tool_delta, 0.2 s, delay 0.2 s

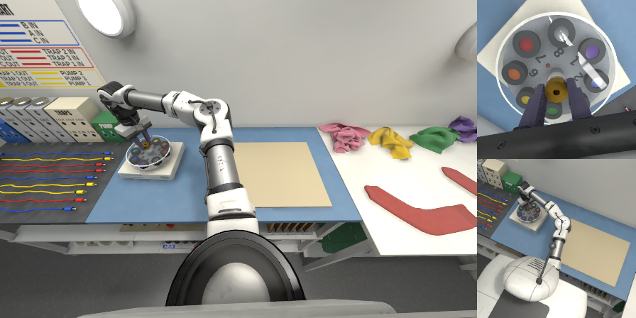R -396 482 486, 0 100 0, -49 0 -87, 29. Base. Head -2 50. Camera 600, 0 76 64, 100 0 0

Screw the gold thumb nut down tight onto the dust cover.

R499499500501500604487 E500500
